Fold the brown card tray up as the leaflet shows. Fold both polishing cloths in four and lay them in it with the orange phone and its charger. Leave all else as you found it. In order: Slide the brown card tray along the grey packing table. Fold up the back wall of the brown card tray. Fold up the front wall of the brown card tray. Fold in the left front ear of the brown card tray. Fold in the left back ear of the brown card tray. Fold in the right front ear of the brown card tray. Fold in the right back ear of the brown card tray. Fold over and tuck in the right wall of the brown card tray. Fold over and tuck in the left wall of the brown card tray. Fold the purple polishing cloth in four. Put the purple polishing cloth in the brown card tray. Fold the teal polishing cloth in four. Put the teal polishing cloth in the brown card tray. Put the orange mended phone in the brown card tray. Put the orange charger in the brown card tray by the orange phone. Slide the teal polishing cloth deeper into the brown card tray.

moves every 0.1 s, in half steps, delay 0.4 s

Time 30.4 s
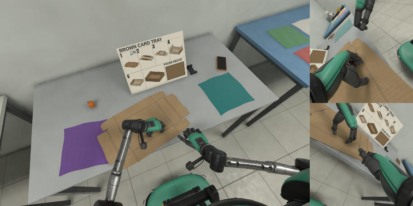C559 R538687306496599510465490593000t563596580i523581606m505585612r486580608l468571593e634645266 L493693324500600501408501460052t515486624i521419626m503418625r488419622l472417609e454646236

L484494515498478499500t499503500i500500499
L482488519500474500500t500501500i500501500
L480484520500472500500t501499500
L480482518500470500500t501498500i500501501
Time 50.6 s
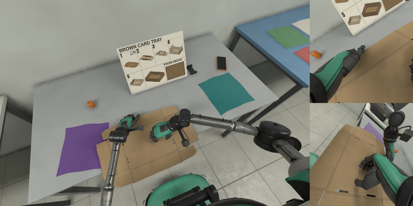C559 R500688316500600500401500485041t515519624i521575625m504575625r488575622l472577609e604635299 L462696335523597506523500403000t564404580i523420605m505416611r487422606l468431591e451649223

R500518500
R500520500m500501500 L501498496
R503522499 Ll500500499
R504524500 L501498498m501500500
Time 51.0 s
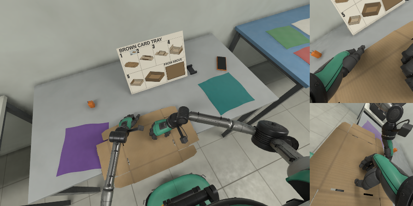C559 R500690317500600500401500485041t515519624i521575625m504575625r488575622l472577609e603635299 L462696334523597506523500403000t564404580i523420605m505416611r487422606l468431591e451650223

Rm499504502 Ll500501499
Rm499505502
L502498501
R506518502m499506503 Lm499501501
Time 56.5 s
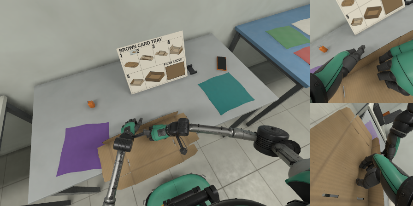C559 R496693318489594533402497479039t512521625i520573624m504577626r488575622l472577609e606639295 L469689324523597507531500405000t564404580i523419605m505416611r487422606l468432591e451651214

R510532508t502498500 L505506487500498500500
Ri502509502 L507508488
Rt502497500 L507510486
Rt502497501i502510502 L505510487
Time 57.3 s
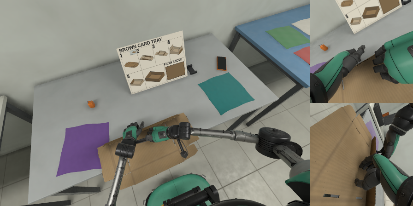C559 R496693318489592537402496478040t516519624i520573625m504575625r488575622l473577609e607639295 L471689318522597508531501405000t564404580i523419605m505416611r487421606l469432590e451651208

Rl499501500 L500506500l499503500
Rt500496500 L497504509l499503500
Ri503512502 L491502518
L488500526
Rt500499500 L487498529l499500501
Rt500502500 L487498529
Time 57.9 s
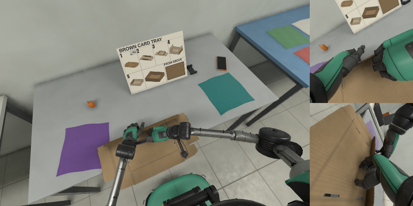C559 R496693318489592537402497479041t516519625i521574625m504575625r488575622l473577609e607639295 L471689318522597508531501405000t564404580i523419605m505416611r487421606l469432591e451651209

Ri503512501 L487498529l500499501
Rt499502500 L483496530
L479490535
Ri503513501 L476488536
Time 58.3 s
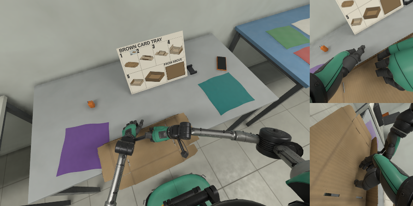C559 R496693318488592537402496479044t516516625i521574626m504575625r488575622l472578609e607639295 L469688323522597508532500405000t564404580i523419605m505416611r487422606l468433591e451651213

L476484531l500500499
L477474515l500499499
L482462497
L484456486l500499500
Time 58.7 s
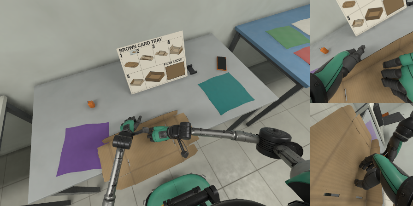C559 R496693318488592537402496479042t515518625i521574626m504575625r488575622l472578609e607639295 L466686328523597507532500405000t564404580i523419605m505416611r487422606l468432592e451650219

Ri503513501 L484458486
L490474492
hold
Ri503513501
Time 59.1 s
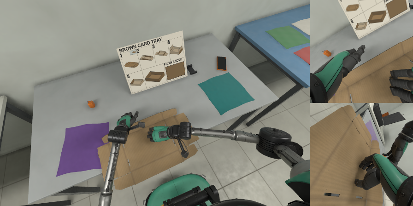C559 R496693318488592537402496479042t515518625i521575626m504575625r488575622l472578609e607639295 L463680330523597508532500405000t564404580i523419605m505416611r487422606l468432591e448648220

L496502505
R504532506499502491500 L496504505
R505522504492502488500i503513501e490492509 L499518508
R505512504485502488500 L502534511
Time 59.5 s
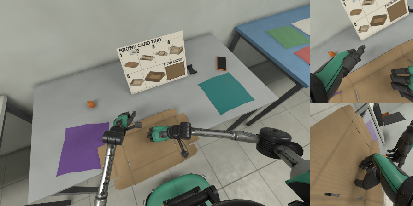C559 R496693318488592537402496479042t515518625i521575625m504575625r488575622l472578609e607639295 L461675328523597508532500405000t564404580i523419605m505416611r487422606l468431591e447648219

R504500501481500487500 L504544512
R503492497481500489500 L505542510
R504490489480496490500i502505500 L505530504
R509492482479494494500i499494500 L507518498
R513498477479492494500i497489499 L508514496
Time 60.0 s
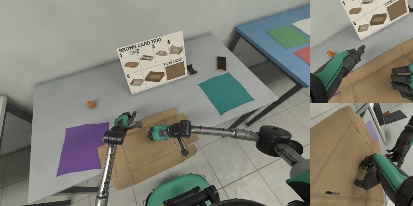C559 R497693319491595530402498479044t515518625i522579626m504575625r488575622l472578609e606637297 L462679329523597508532500405000t564404580i523419605m505416611r487422606l468431591e448648219

R513500477477492494500i497490499 L510514497
R512502479477492494500 L508514496
R509502482479492494500i500498500 L508516496
R507510488487496495500i500499500 L507514494
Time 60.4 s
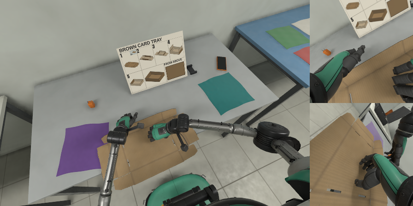C559 R499691315496599514403500476045t515518625i523581626m504575625r488575622l472578609e605635299 L463685330523597508532500405000t564404580i523419605m505416611r487422606l468431591e450649219

R502518494494498498500 L507512494l500500501
R501524498 L507508492
R502522501 L509508493
R503524499t500501500 L506508496l500501500
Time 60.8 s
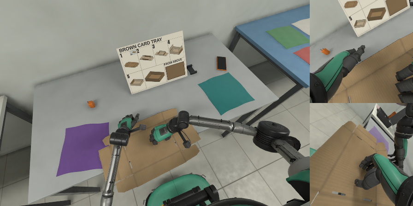C559 R501692311500600501404500471043t515518625i521576625m504575625r488575622l472578609e604635299 L464687329523597508532500405000t564404580i523419605m505416611r487422606l468431591e451650218

hold
Rt500502500
Ri500502501
Rm500500501
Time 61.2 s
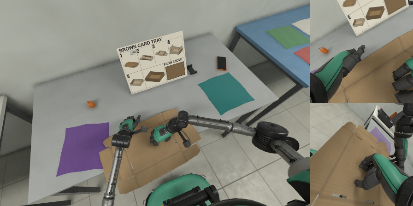C559 R501693310500600500404500471043t515517624i521574625m504575625r488575622l472578609e603636299 L466689328523597508532500405000t564404580i523419605m505416611r487422606l468431592e451651217

Rt501503500i500503501
Rt501504500 L497502503
Ri500504501 L496502505
hold
Rt501505500
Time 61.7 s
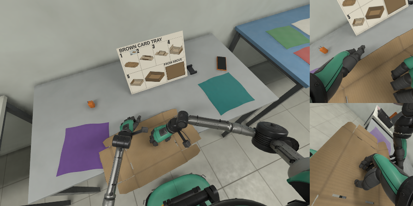C559 R501693310499600500404499470043t515517624i521573625m504575625r488575622l472578609e603636299 L466689328523597508532500405000t564404580i523419605m505416611r487422606l468431591e451651217

Ri500505501
hold
Rt501506500 L501500498
Ri500505500 L503500492
L505500487
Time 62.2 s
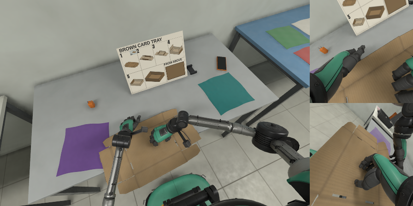C559 R501693310499600500404499470043t515517624i521574625m504575625r488575622l472578609e603636299 L466689328523597508532500405000t564404580i523419605m505416611r487422606l468432591e451651217

Ri500506500m499500500 L506500485
L507498486
Rt501506499 L507500486
Ri500504501 L507500486
Ri500503501 L506502483e493498485
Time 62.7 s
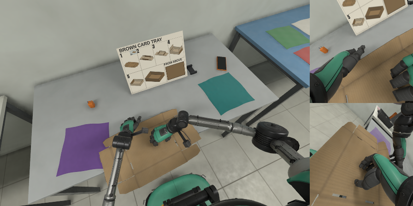C559 R501693310499600500404500470043t515517625i521575625m504576625r488575622l472578609e603636299 L467689326523597508532500405000t564404580i523419605m505416611r487422606l468431591e451651215

Rm500499501 L507502481
R503524499t501507500 L507502481l500501499
L507502481
L506504483
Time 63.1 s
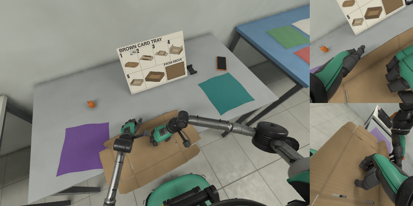C559 R501693310499600500405499470043t515518624i521576625m504576625r488575622l472578609e603636299 L468688323522597508532500405000t564404580i523419605m505416611r487422606l468431591e451651212

L506504485l500502500
Rt500507499 L503504486
Ri499502500 L503504486l500503500
L502506488
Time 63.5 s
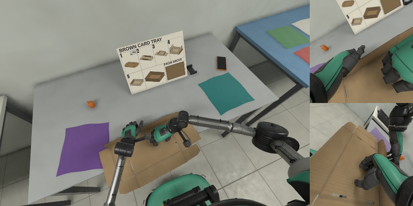C559 R501693310499600500404499470043t515518625i521576626m504575625r488575622l472578609e603636299 L470688319522597508532500405000t564404580i523419605m505416611r487422606l468430591e450651208

L504506489
Rt500508499 L505508487l499504499
Ri500502501 L505510487l499505499
L506512485
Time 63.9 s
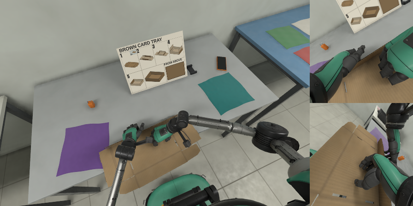C559 R501693310499600500405499470043t515518624i521576625m504575625r488575622l472578609e603636299 L471689316522597508531500405000t564404580i523419605m505416611r487422606l469429591e450651206

Rm501499500 L505514487
Lr500502500
Lr500503500
Lr500504500
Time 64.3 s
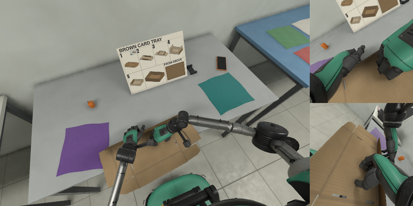C559 R501693310499600500405499470040t515520624i521575625m504575625r488575622l472578609e603636299 L472690313522597508531500405000t564404580i523419605m505416611r487420606l468432591e450651203

Rt500505500m500501500 Ll500501499
Rt500504500i499502500m499501500 Lr500505500
R504526500 L501510496
R503528499t500503500 L504512495
R502530501 L505512493r500506500l500499501
Rt501502500 L507514492
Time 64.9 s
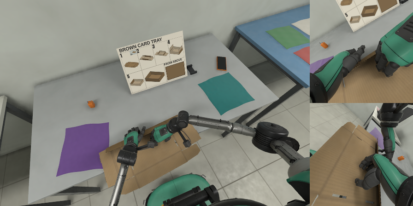C559 R501693310499600500404499470040t515521624i521576626m504575625r488575622l472578609e603636299 L473691312522597508531501405000t564404580i523419605m505415611r487419606l468433590e450651202

Ri500501501 L507516492m501501500r500508500l501499501
L507518492m501502500l501499501
Rt501502501 L508520490r500509499
L509522488r500510499l500499500
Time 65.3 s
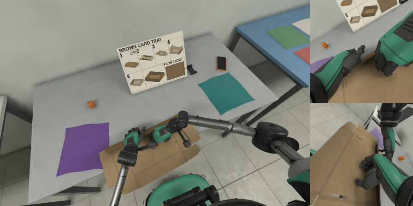C559 R501693310499600500405499470040t515520624i521575625m504575625r488575622l472578609e603636299 L473691312521597509531502405000t564404580i523419605m505415611r487418606l468433591e451651202

L509524488m500503501r500511499
Rt500502500 L509526486
Ri499503500 L509528486r500512499
L509528486m500504501r501513499
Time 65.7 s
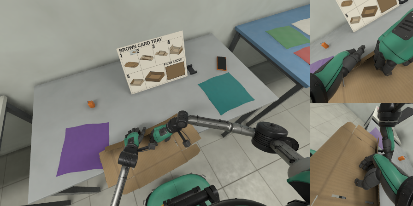C559 R500693310499600500405499470041t515519625i522574626m504575625r488575622l472578609e603636299 L473691312521597510531503405000t564404580i523419605m505414611r486418606l469432591e451651201

Rt500501500 L509528486
Ri498503501 Lr501514499
R506530502 Lm500505501
Rl500499500 Lr501515498
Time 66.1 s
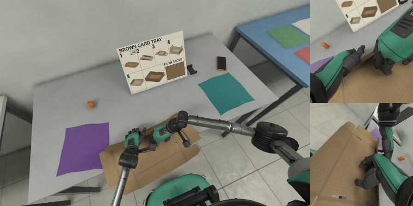C559 R501693310500600500405499470041t515519624i522574625m504575625r488575622l472578609e603636299 L473691311520597511531504405000t564404580i523419605m505414611r486418606l469431591e451651200

Rt500501500 L507524492
Ri499504500 L506518496r501515498
Rm501500500 L504510500
L500504504m499502502
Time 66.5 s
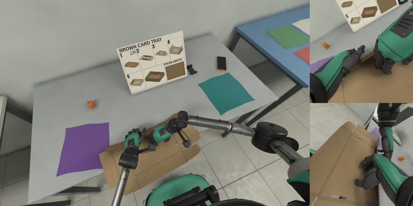C559 R501693310499600500405499470041t515519624i521574625m504575625r488575622l472578609e603636299 L473691311520597511531504405000t564404580i523419605m505415611r486419606l469431591e451651200

Rm500500501 L499498508r501512498
Ri499504501 L498492510m500499501
Rt499501500 L493488514m500498499r500507498
Ri499504501 L485488522m500497499r500504499
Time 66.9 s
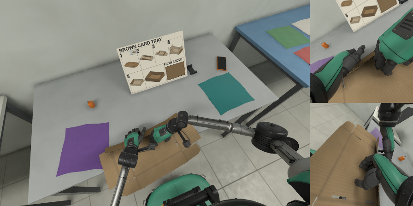C559 R501693310499600500405499470042t516519624i521575625m505575625r488575622l472577609e603636299 L473691312521597509531502405000t564404580i523419605m505419611r487424606l469431591e451651201

L479488528m500498499
Rt499501501 L478488530r500500501
L478488530r500498501
Rt498500501 L478488530r500497501
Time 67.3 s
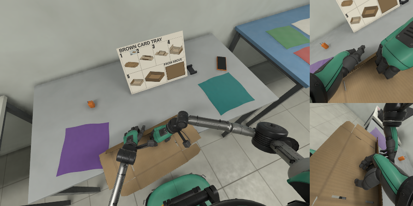C559 R501693310499600500405499470042t515519624i521575625m504575625r488575622l472577609e603636299 L471688315522597508532500405000t564404580i523419605m504417611r487432604l469431591e450651205

R506528502 L475482523r500496501
R506524502 L469474510r500493501
R506518502 L461468501r500493500
R506514502i500503501 L461466496
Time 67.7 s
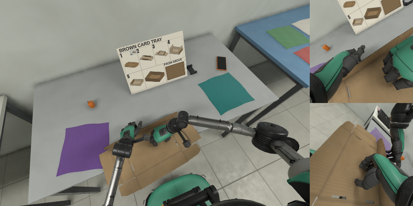C559 R501693310499600500405499470041t515519625i520575625m504575625r488575622l472577609e603636299 L467686320523597508532500405000t564404580i523419605m505416611r487430605l469431591e449650210

R504512501m499499500 L462468488
Rt498498500 L465472474
R503512503 L466476464
Rt498497500 L467478462
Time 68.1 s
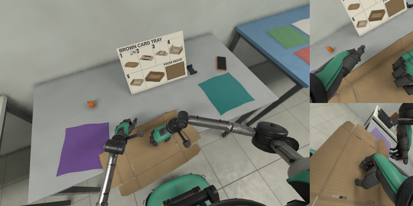C559 R501693310499600500405499470041t515520625i520576626m504576626r488575622l472577609e603636299 L461679320523597508532500405000t564404580i523419605m505416611r487422606l469431591e445648210

Ri501502500m501500500 L467478462
L467478462
Rt499497500 L467478462
Ri500501500 L467478462
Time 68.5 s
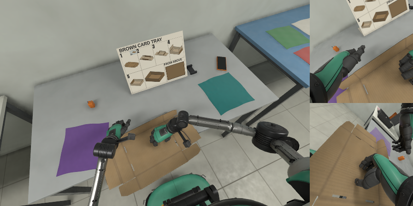C559 R501693310499600500404499470041t515520625i521576626m503575626r488575622l472577609e604636299 L454674314522597508532500405000t564404580i523419605m505416611r487422606l469431591e441644204

Rt499497499 L473482471
Ri500501499 L486490486
hold
Rt500501500i499500500
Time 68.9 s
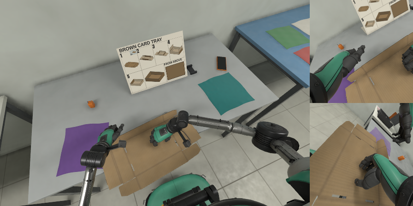C559 R501693310499600500404499471042t515519625i521576626m504575625r488575622l472577609e604636299 L446668305522597508532501405000t564404580i523419605m505416611r487422606l469431591e436639196

Ri499501500
Rt501507500i500497500m500498500
Rt501513498i500494499m500497499
Rt502516497i500492499m500496499 L500502500
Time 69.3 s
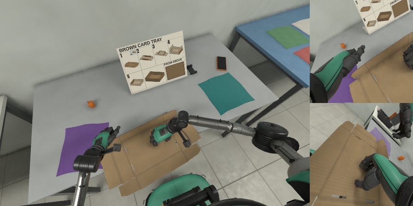C559 R501693310499600500404499470044t514517624i521577625m504575625r488575622l472577609e604636299 L445667304523597508532500405000t564404580i523419605m505416611r487422606l469431591e435638194

R503510499t501513498
Rt500491502i500501501m500503501
hold
Ri500503501
Rt499492501i500503501 L504502500499500502500
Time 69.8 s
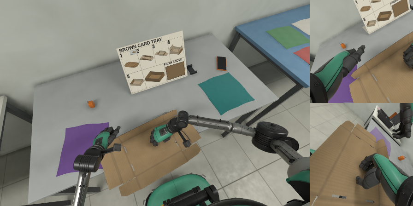C559 R501694310499600500404499470027t516531622i521573624m504572624r488575622l472577609e603636299 L445668304523597508532500405000t564404580i523419605m505416611r487422606l469431591e436638194

Rt499492501 L523510496497498509500
Rt499492501 L545520493494496517500
Ri500503501 L558524492492496521500
Rt499493500 L558526492492496521500
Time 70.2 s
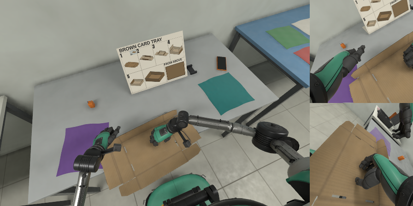C559 R501693310499600500404499471037t516523624i521574625m504575625r488575622l472577609e604636299 L446668304522597508532500405000t564404580i523419605m505416611r487422606l469431591e436638194

Ri500504500 L558526492492496521500
L557528491492496521500
R502508501 L540530496495498513500
R502504501t500499500 L520536499
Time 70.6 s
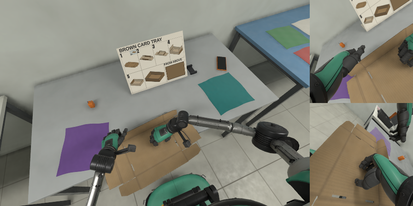C559 R501693310499600500404499471042t515518625i521574626m504575625r488575622l472577609e604636299 L455672302509600504535500406000t564404580i523419605m505416611r487422606l469431591e439642196

R502502501t501500500i501504501 L510540502
R500498500t501502500 L508540503
R501496498t501504500m500499500 L509538503
R501494498i500501500 L509540503e506506500
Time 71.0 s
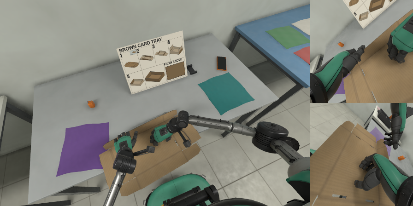C559 R501693310499600500404499470047t514514624i521576625m504576625r488575622l472577609e604636299 L463680301500600500537500407000t564404580i523419605m505416611r487422606l469431591e443646198

R500492500i499498499 L510540502
R499492502t500501500i499497499 L508536503
R499494504500502500500 L505524508
R500498506 L500510517500502500500
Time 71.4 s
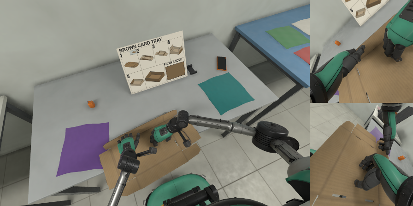C559 R501693310500600500404500471045t515517624i522578626m504575625r488575622l472577609e604636299 L465687301500600500536500407000t564404580i523419605m505416611r487422606l469431591e445647198

R499500508500504500500 L496500522
R497500509 L495498524500504500500
R497500509500504500500 L496500522
R497500509 L496498522500504500500
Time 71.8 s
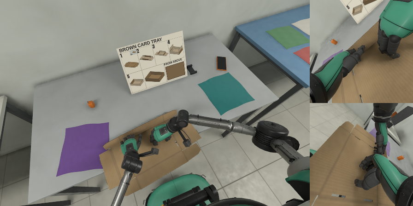C559 R501692311500600500404500471043t515518624i521576625m504575625r488575622l472577609e604635299 L466692303500600500536500407000t564404580i523419605m505416611r487422606l469431591e447649199

R497500508500504500500 L497500520
R497498508 L496498522
R499498508500504500500 L498500523500502500500
R498500510 L496500522500504500500
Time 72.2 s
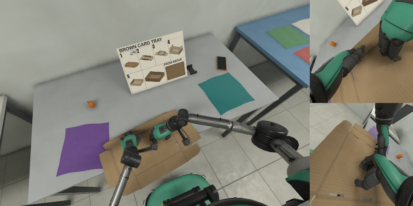C559 R501692313500600500404500474043t515518624i521576625m504575625r488575622l472577609e603635299 L465692308500600499534500406000t564404580i523419605m505416611r487422606l469431591e447649203

R498500510500504500500 L496500522500504500500
R497500508 L497498520
R498500506 L499498515502502501500
R499500502
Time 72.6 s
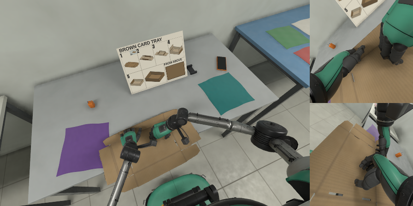C559 R500692315500600500403500476043t515518624i521576625m504575625r488575622l472577609e603635299 L464692312500600499532499405000t564404580i523419605m505416611r487422606l469431591e448650207

hold
hold
hold
hold
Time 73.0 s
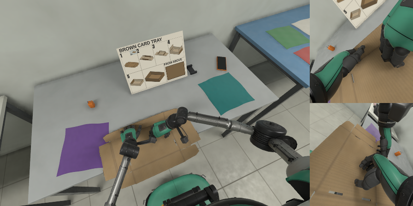C559 R500692316500600500403500477043t515518624i521576625m504575625r488575622l472577609e602635300 L464692315500600500531500405000t564404580i523419605m505416611r487422606l469431591e448650210

L499500497
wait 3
R504500501t500498500i500502500m500503500r500503500l500503500 L500490487500504500500
R508500501500496500500 L501480475502508501500
R511502500 L500474466504512501500
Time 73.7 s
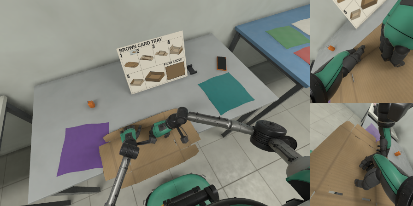C559 R500692316500600500403500477043t515518624i521576625m504575625r488575622l472577609e602635300 L464692315500600500531500405000t564404580i523419605m505416611r487422606l469431591e448650209

R511502500500496500500 L500474466506512502500
R511502500500494500500 L499476468506512502500
R510502502 L499476468504512500500
R506506502 L504480465504514500500
R502508501 L508484462504516500500
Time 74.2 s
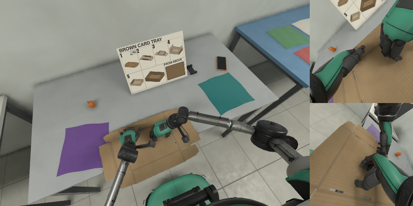C559 R501692316500600500403500475047t515516624i521577625m504578625r488578622l472580609e603635300 L464688310499600502525502403000t564404580i523419605m505416611r487422606l469431591e444647203

R501510498 L511486459506518500500
R501510498 L511484459506518500500
R503512499 L513484460504518500500
R503516499 L509486463504518500500
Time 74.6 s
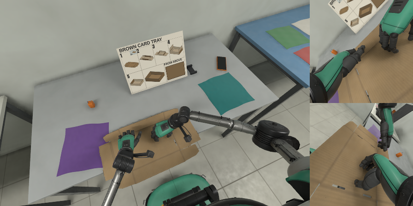C559 R503693316500600500404500473047t515516624i521577625m504578625r488578622l472580609e604635299 L464684303499600506516506401000t564404580i523419605m505416611r487422606l469431591e439642195

R503520499 L509486463504518500500e470444465
R503524499 L509486465506518500500e471442470
Ri501502501 L506492477e481460482
L503500492e491486495
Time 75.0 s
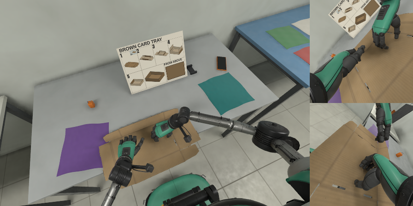C559 R503693316499600500404499473046t515516624i521577625m504577625r488578622l472580609e604635299 L467680295499599511503511401000t564404580i523419605m505416611r487422606l469431591e434633186

Rt500501501m499502501 Le499498502
Rt499501501
R504526500501498498500i500503501
Ri500503501 Lt507509506i499498506m500504499r500501500
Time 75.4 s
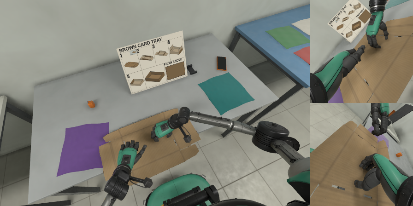C559 R502693316499600500404499473047t515515624i521576625m504577625r488578622l472580609e604635299 L468678289500599514493514401000t564404580i523419605m505416611r487422606l469431591e430625182

Ri500504501 Lt512536523i496490515m500519492r500511496l500504499
R504526500t498501500m500502501 Lt497567539i494481518m500532481r501527485l502513496
Lt460588538i493479511m501533470r502534473l507526480
Ri500505501 Lt443574522i497488503m500521474r503525469l509524475
